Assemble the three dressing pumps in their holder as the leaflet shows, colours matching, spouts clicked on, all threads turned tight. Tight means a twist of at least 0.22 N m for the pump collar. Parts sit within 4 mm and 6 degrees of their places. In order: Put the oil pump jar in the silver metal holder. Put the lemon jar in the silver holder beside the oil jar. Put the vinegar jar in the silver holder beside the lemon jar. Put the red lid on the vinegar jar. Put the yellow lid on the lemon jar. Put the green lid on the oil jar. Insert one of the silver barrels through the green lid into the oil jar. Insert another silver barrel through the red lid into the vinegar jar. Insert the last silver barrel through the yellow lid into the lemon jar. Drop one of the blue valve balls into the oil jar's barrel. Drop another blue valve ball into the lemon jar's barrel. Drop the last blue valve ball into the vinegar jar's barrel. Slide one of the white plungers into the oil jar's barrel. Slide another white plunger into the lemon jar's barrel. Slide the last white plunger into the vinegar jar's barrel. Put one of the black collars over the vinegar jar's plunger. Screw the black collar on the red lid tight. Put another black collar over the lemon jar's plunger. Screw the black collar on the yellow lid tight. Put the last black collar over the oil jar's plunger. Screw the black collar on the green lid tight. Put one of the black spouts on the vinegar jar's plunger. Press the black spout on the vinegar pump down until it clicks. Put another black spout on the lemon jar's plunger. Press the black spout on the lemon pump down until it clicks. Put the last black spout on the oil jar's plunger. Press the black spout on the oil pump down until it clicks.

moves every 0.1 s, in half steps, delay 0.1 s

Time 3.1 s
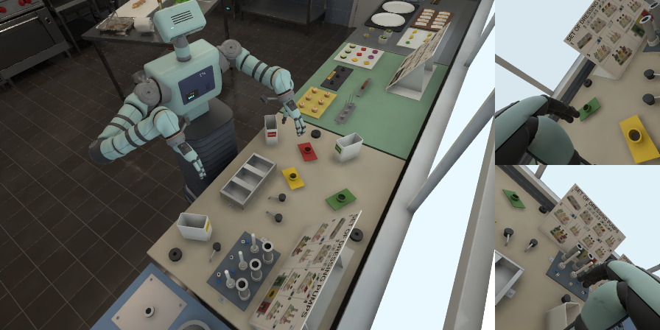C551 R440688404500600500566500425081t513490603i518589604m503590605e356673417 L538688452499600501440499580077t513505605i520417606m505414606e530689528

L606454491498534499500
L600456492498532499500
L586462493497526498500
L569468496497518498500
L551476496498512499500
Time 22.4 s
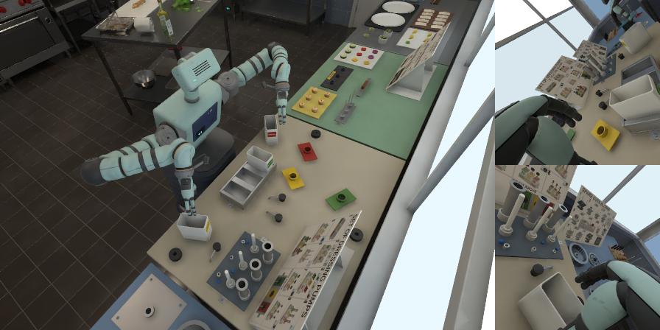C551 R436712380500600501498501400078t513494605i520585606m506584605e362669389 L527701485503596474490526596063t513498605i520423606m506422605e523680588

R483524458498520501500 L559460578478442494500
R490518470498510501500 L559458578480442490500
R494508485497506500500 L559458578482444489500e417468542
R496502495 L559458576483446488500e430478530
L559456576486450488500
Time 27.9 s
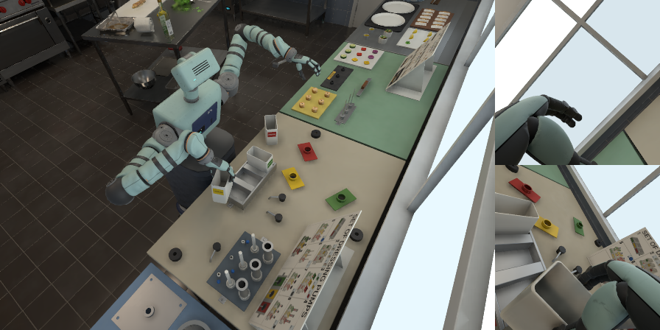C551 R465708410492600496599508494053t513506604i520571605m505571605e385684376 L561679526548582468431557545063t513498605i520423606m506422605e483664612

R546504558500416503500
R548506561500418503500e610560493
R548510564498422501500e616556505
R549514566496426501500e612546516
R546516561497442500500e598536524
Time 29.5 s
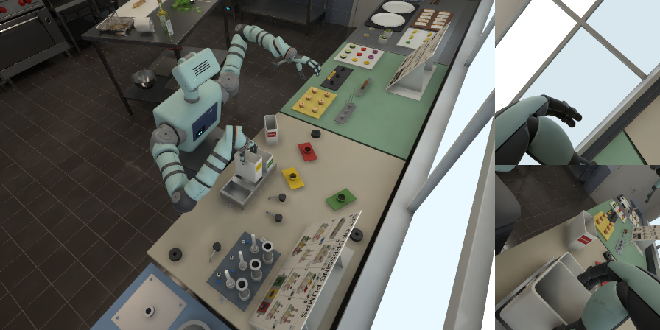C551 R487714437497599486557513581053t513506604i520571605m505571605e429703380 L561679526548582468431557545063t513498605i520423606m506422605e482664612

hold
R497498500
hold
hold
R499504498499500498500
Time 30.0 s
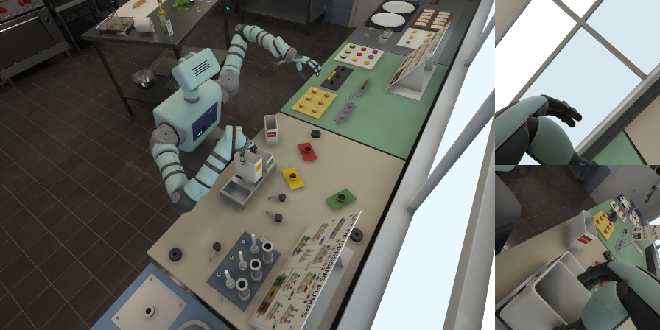C551 R487714436497599486557513581053t513506604i520571605m505571605e429703380 L561679526548582468431557545063t513498605i520423606m506422605e482664612

R498512497
R496512498
R496508498
R495502504
R496500508
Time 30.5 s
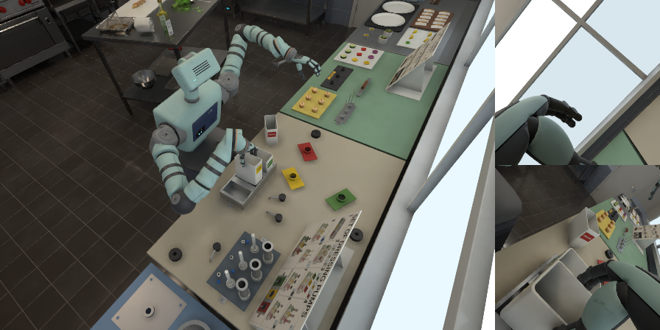C551 R486718436498599486558513581053t513506604i520571605m505571605e428705380 L561679526548582468431557545063t513498605i520423606m506422605e482664612

R497498510
R496498508502500499500
R496504501503500498500
R497510492506500498500
R495514486513500498500
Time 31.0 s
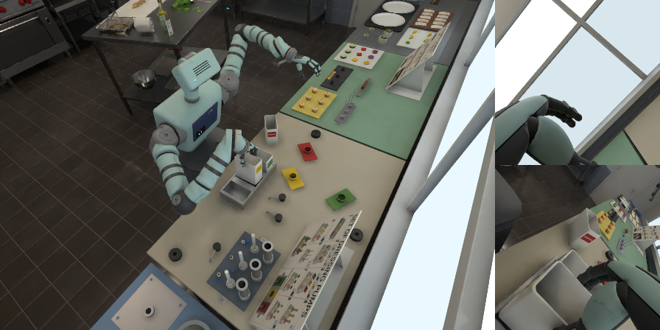C551 R486720437499599488558510581053t513506604i520571605m505571605e427708380 L561679526548582468431557545063t513498605i520423606m506422605e482664612

R496520481518500497500
R497526482516500498500
R496530488510500500500e481546504
R496526495504500499500
R497516500
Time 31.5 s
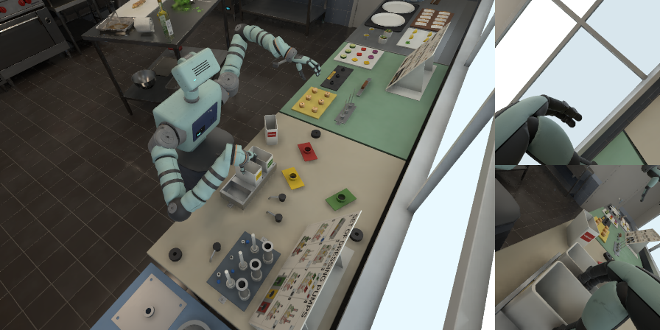C551 R486727433501600500558500582053t513506604i520571605m505571605e421719380 L561679526548582468431557545063t513498605i520423606m506422605e482664612

R497506500
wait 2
R498498501
Rt501517499i499491500m500492499
R497500500t500506500i500497500m500497500
Rt500499500i500501500m500501500
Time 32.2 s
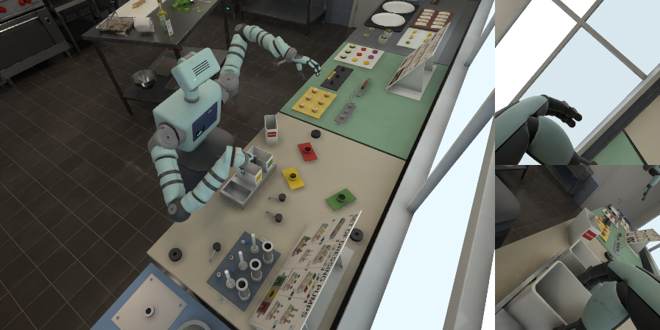C551 R486728433501600500558500582053t513506604i520571605m505571605e420720380 L561679526548582468431557545063t513498605i520423606m506422605e483664612

R497498500t500499500i500501500
R498496501t500499500i500502500m500502500
Rt500498500i500502500m500502500
R497494500t500496500i500505500m500505500
Ri500504500
Rt500499500
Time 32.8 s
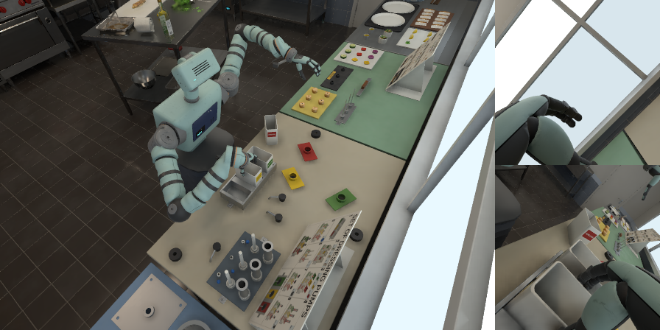C551 R486728433501600500558500582063t513501604i520576605m505576605e420720380 L561679526548582468431557545063t513498605i520423606m506422605e483664612

hold
hold
R497472500
R499444506500502500500
R511428532500514500500
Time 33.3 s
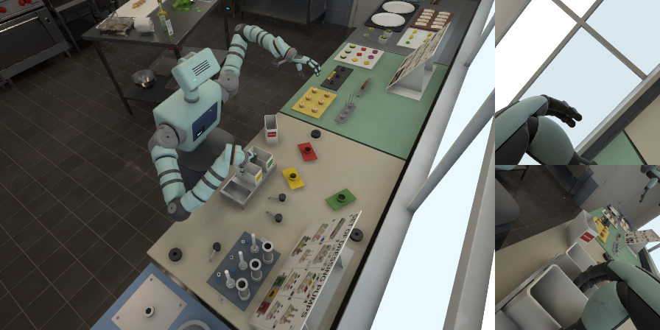C551 R486722434500600500558500581064t513500604i520577605m505578605e422715379 L561679526548582468431557545063t513498605i520423606m506422605e482664612

R522422563500526500500e562436513
R534438592500532500500e580438530
R543460615500538500500e592440546
R546474625502544499500e596438561
R546486625502550499500e594434575
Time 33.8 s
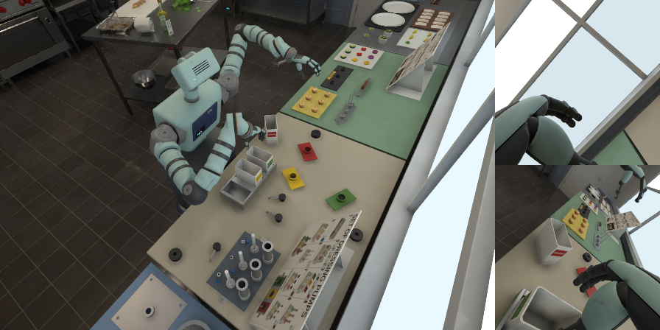C551 R497708460499600499582502558065t513501604i520577605m505578605e445696389 L561679526548582468431557545063t513498605i520423606m506422605e483664612

R546496625500554497500e590434590
R545506624502556496500
R542516616502550496500
R538522604502542496500
R530526587502532496500
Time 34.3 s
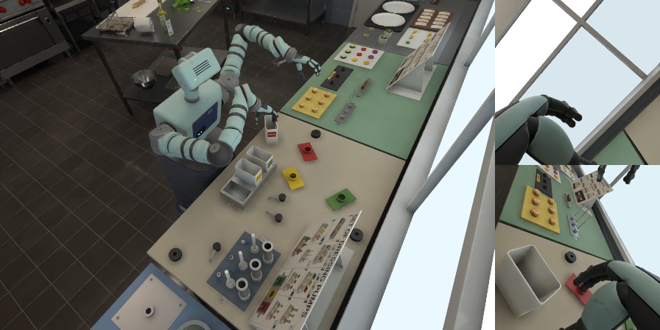C551 R510711492499600499599501514065t513501604i520577605m505578605e465678418 L561679526548582468431557544063t513498605i520423606m506422605e483664612

R523526568500520497500e530504577
R516522548502510499500
R508516531503506498500
R502508516
hold
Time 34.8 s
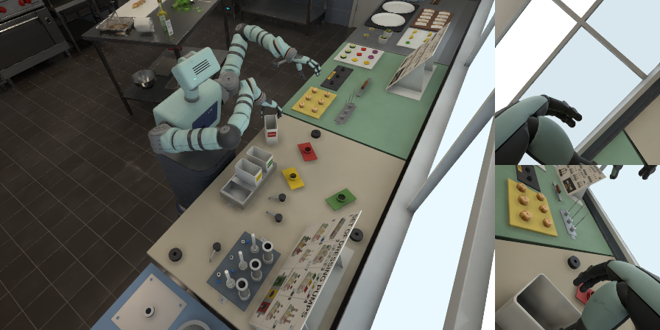C551 R514717505500600500600500502065t513500604i520577605m505578605e470678432 L561679526548582468431557545063t513498605i520423606m506422605e483664612

hold
hold
R499510498t500499500i500502500m500501500
R499524498499500498500
R499534498i500501500m500501500
R497540500
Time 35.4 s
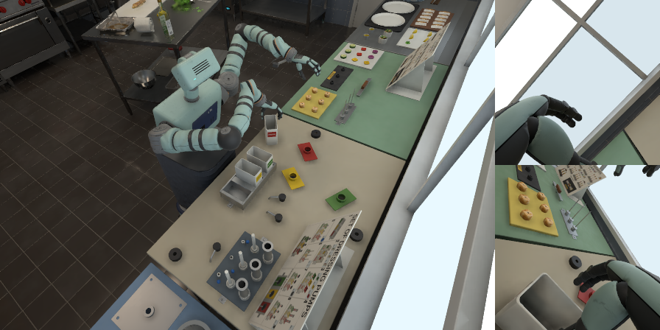C551 R515721504500600500600500502066t512500604i520579605m505578605e470681431 L561679526548582468431557545063t513498605i520423606m506422605e483664612

R497536500
R497526500
R497512500
hold
hold
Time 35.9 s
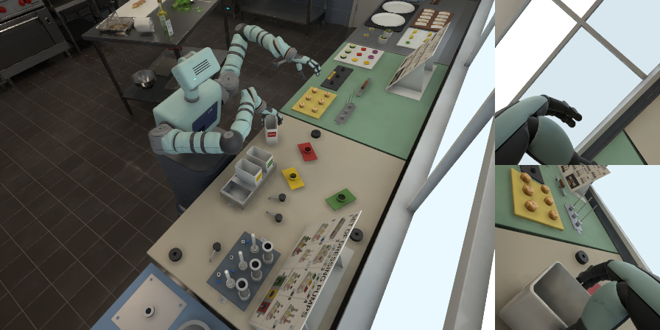C551 R515729504500600500600500503067t512499604i520579605m505579605e471685431 L561679526548582468431557545063t513498605i520423606m506422605e483664612

hold
Rt500505500i500496500m500495500
R497498500
R497500500t500505500i500496500m500495500
Rt500505500i500496500m500495500
Rt500505500i500496500m500495500
Rt500499500i500495500m501500500
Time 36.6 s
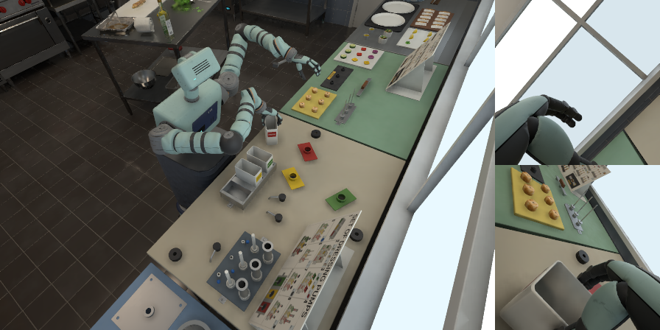C551 R515729504500600500600500503056t513504604i520572605m506573605e471686431 L561679526548582468431557545063t513498605i520423606m506422605e483664612

Rt500504500i500499500m500499500
Rt501513500i500496500m500495499
R496494498t501521499i499493500m499491499
R496472498t501522497i499490499m500489498
R496446498500498500500t501522497i499489499m500488498
R490418487498492501500t501521497
R485398474498486501500e484456475
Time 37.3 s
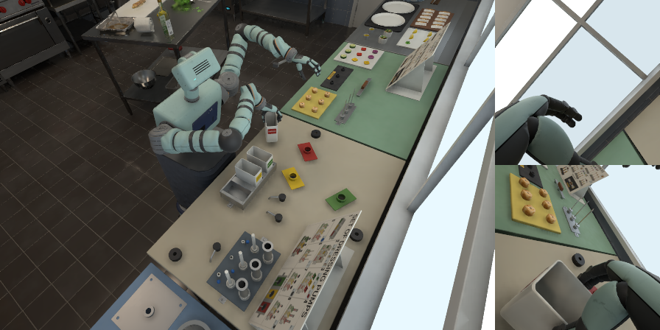C551 R514721504500600500600500504053t513507605i520572605m506572605e470682431 L561679526548582468431557545063t513498605i520423606m506422605e483664612

R478394457500482503500e477460460
R471400442498480504500e472466449
R464406429497478502500
R460414423497474502500
R456426415498472504500
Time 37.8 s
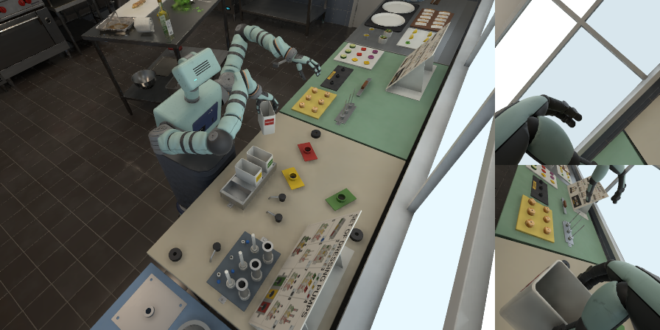C551 R507695489499600498597502523053t513507604i520572605m506572605e463671418 L561679526548582468431557545063t513498605i520423606m506422605e483664612

R453436408496470505500
R452446403494466505500e453516430
R450456400494464505500e454526435
R448468397494462505500
R448480394494462505500
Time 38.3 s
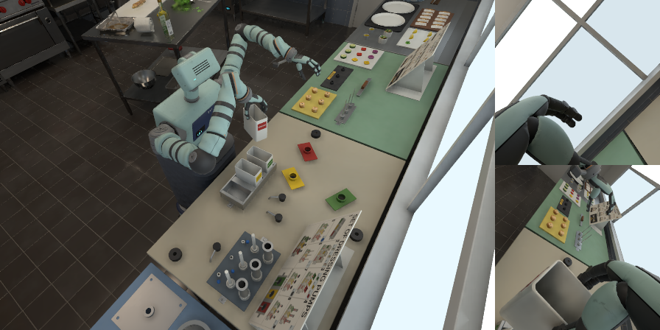C551 R495680463497600493585506552053t513507604i520572605m506572605e449672399 L561679526548582468431557545063t513498605i520423606m506422605e482664612

R447488392494464505500
R446496391495466504500e436534448
R447506392495468504500e434540452
R449520398495472504500e433542458
R456548411495482504500e435554464
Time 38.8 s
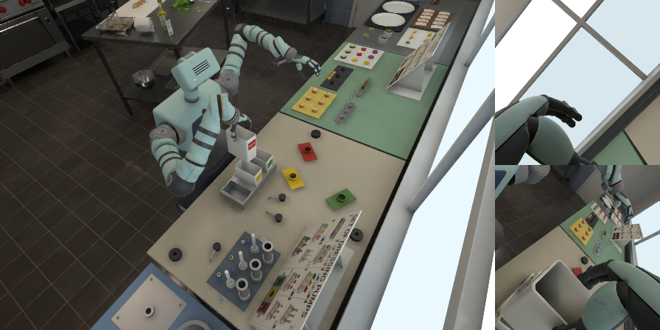C551 R479681430499599488562510578053t513507604i520572605m506572605e427683380 L561679526548582468431557545063t513498605i520423606m506422605e482664612

R463574428497490502500e440570470
R474592452e452580479
R484600472e463584488
R491588484e475574496
R495570494e484560502
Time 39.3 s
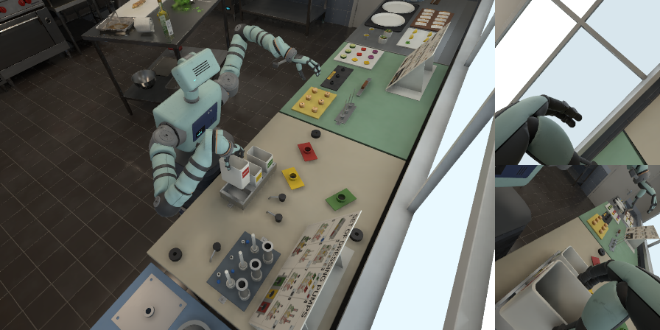C551 R474705418499599487558511580053t513507604i520572605m506572605e414705375 L561679526548582468431557545063t513498605i520423606m506422605e482664612

R496552498498500501500e491546504
R496534501
R497516502
hold
hold
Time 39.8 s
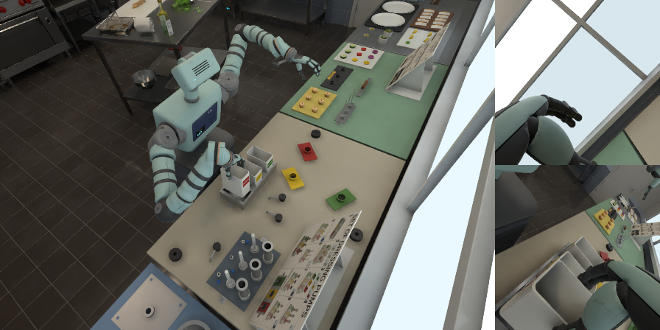C551 R473714418498599487558512580053t513507604i520572605m506572605e412712376 L561679526548582468431557545063t513498605i520423606m506422605e482664612

hold
R499506498499498498500
R499514496496498498500
R498512497
R497508500
R496502505
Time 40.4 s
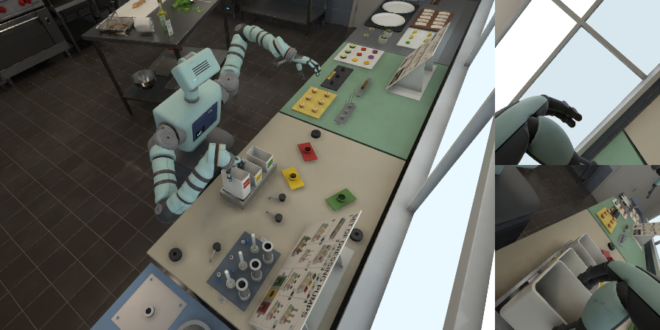C551 R473717417499599485558513581053t513507604i520572605m506572605e412714376 L561679526548582468431557545063t513498605i520423606m506422605e483664612

R497498510
R497498510
R496500508
R496504501504500499500
R497510492508500497500
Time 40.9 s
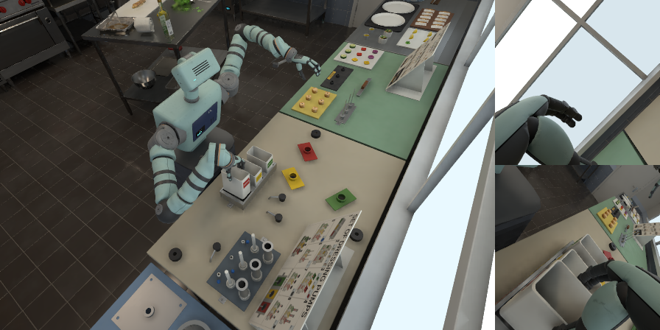C551 R473718419499599485558513581053t513507604i520572605m506572605e412715376 L561679526548582468431557545063t513498605i520423606m506422605e482664612

R496516485513500498500
R496520481516500498500
R495526484513500498500e485548514
R497530490509500498500
R499524496504500499500
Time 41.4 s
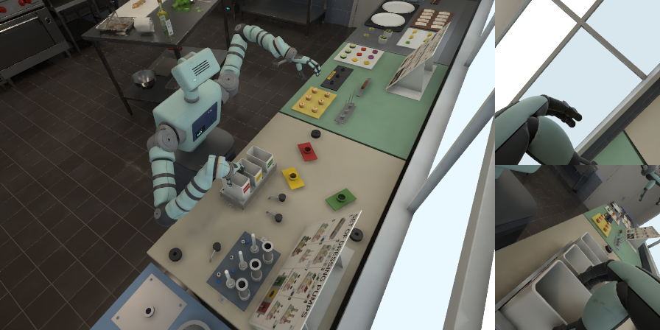C551 R473724415501600497558502582053t513507604i520572605m506572605e408725378 L561679526548582468431557545063t513498605i520423606m506422605e482664612

R497516500
R497506500
R498500501
hold
hold
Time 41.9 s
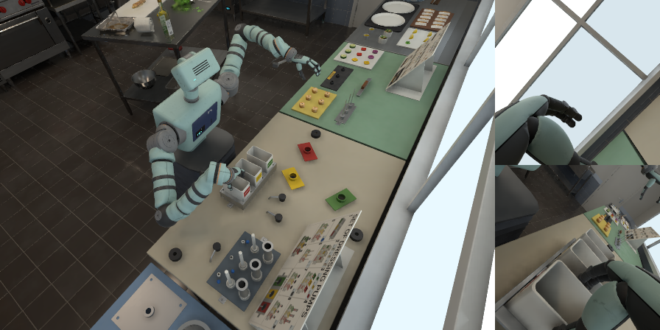C551 R473728415502600499558500582053t513507604i520572605m506572605e406729380 L561679526548582468431557545063t513498605i520423606m506422605e483664612

Rt500516499i500493500m499492499
R497500500t500506500i500498500m500497500
R497498500t500499500i500501500m500501500
R498496501t500499500i500501500m500501500
R498496501t500498500i500502500m500502500
R497494500t500498500i500502500m500502500
Rt500496500i500504500m500504500
Rt500497500
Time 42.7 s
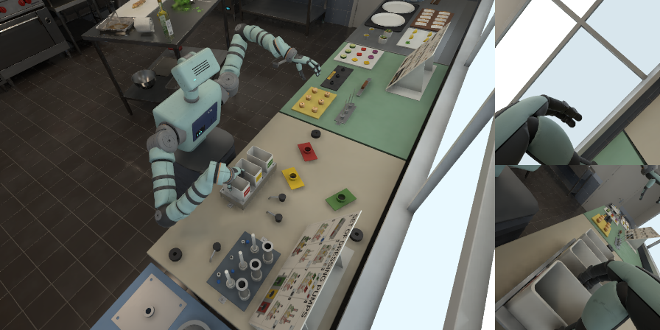C551 R473728415501600498558500582061t513502605i520576605m506575605e406729380 L561679526548582468431557545063t513498605i520423606m506422605e483664612

hold
hold
R498474501
R498448497500502500500
R492428483500510500500e501446482
R488418467500522500500e488438481
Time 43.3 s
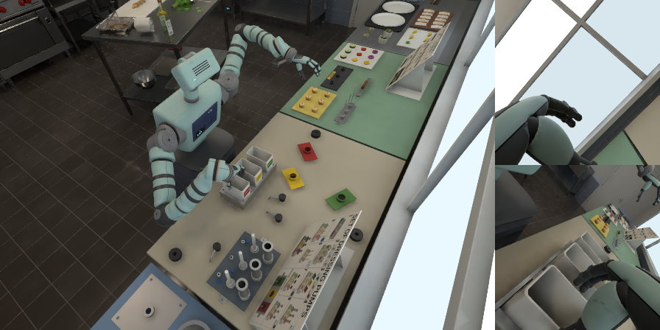C551 R473723414501600498558501581064t513501605i520577605m506577605e407724378 L561679526548582468431557545063t513498605i520423606m506422605e483664612

R480428443500532500500e467442482
R472440423503538500500e450452487
R472444416503544500500e448456491
R472444416500548500500e449452496 L497496500
R473440420498550501500e456448498
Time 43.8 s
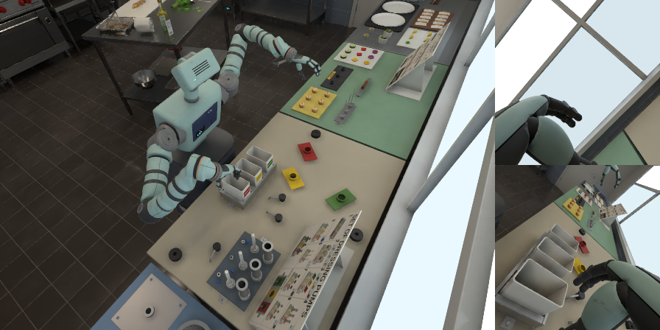C551 R468704397501600500581500559064t513501605i520577605m506577605e397708374 L561679526548582468431557545063t513498605i520423606m506422605e482664612

R475436424498550501500
R476434425500548500500
R476434428500546500500
R479444438500536500500
R482452449499524498500
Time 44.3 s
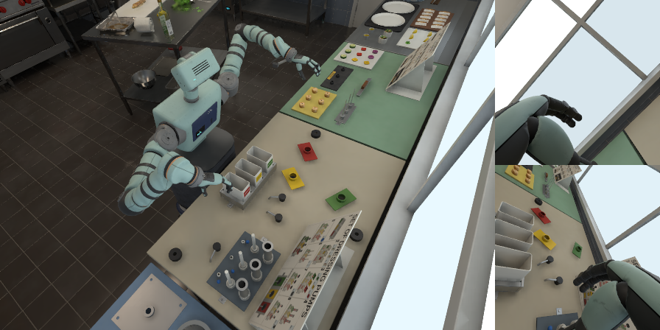C551 R460685374500600501599500513064t513501605i520577605m505577605e385690375 L561679526548582468431557545063t513498605i520423606m506422605e483664612

R487464462497514500500
R492476476498508501500
R495486486
hold
hold
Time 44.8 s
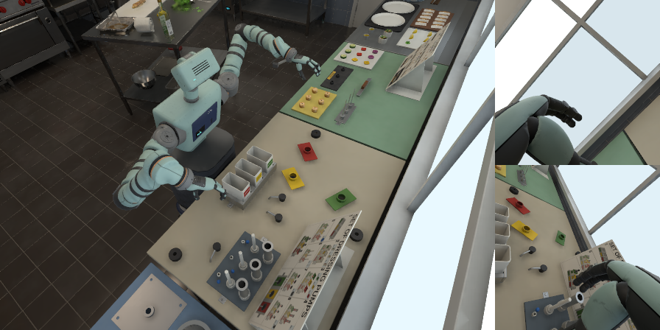C551 R458679366500600501600500504064t513501605i520577605m505577605e386686375 L561679526548582468431557545063t513498605i520423606m506422605e483664612

hold
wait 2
R498498504
R499498506
hold
hold
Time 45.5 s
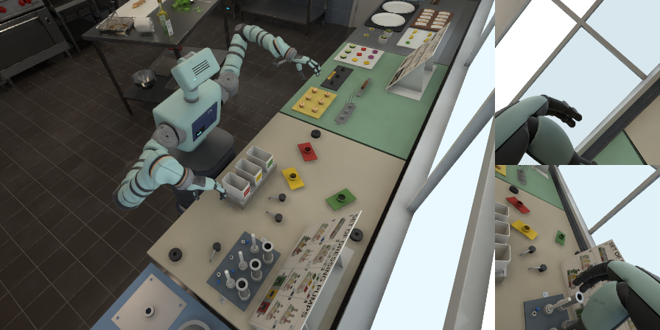C551 R458679366500600500600500504064t513501605i520577605m505577605e386686375 L561679526548582468431557545063t513498605i520423606m506422605e483664612

hold
B500497498
B501487490
B502473480
B502460472
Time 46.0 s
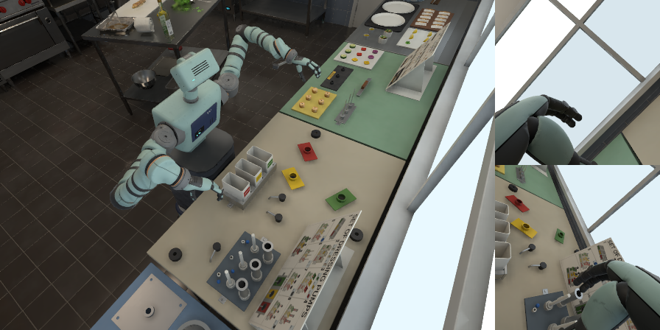C551 R452678362499600499600501501064t513501605i520577605m505577605e378686371 L560679518546582466432557546063t513498605i520423606m506422605e483664604

B502450465
B502444460
B502442458
B502443458
B502448462
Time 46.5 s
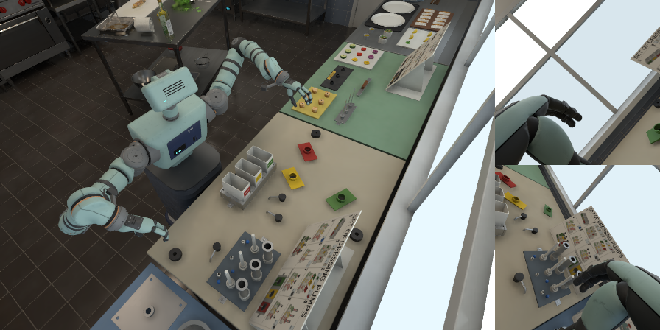C551 R410679329500600500599500486064t513501605i520577605m505577605e341686352 L541678467541582460441557556063t513498605i520423606m506422605e479664567

B502457469
B502469477
B501482487
hold
R507492511
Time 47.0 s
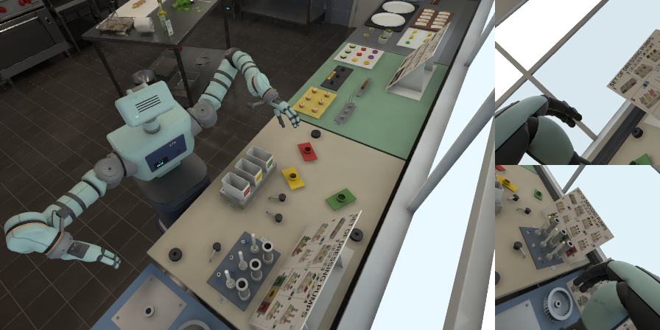C551 R389679317500600501598500478064t513501605i520577605m505577605e322686344 L529678445538582457445557561063t513498605i520423606m506422605e475664549

Re505508497
hold
hold
hold
hold
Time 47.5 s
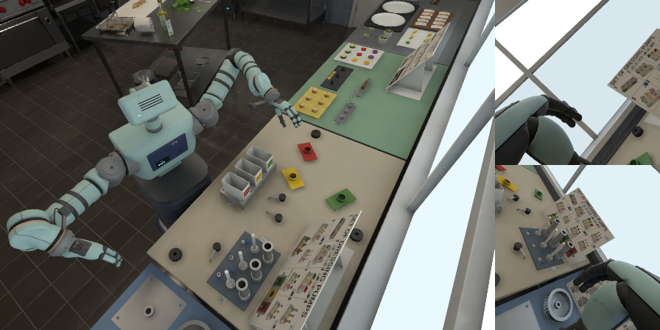C551 R390679318500600500598500478064t513501605i520577605m505577605e322687344 L530679446538582457445557561063t513498605i520423606m506422605e476664549

hold
hold
hold
L507516511502498501500t499497500i500502500m500504500
L518538522506494505500
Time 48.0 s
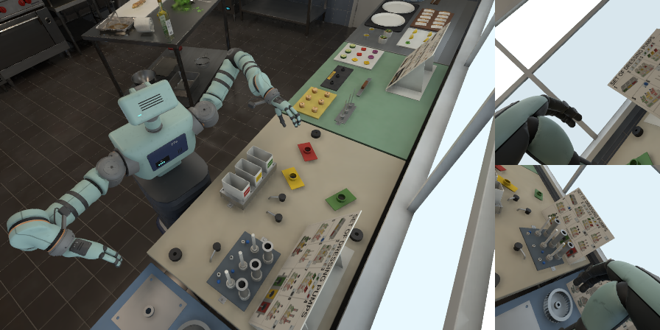C551 R390679318500600500598500478064t513501605i520577605m505577605e323687344 L531680447538582458444557560062t513498605i520423606m506423605e475664549

L531562535511488512500i500502500
L542582544516480518500t500501500i500498500m500501500
L548594549521472525500t500496500i500501500m500503500
L550598550523468529500t500500499i500500499m500501500
L551600551525466533500t500499500i500502500
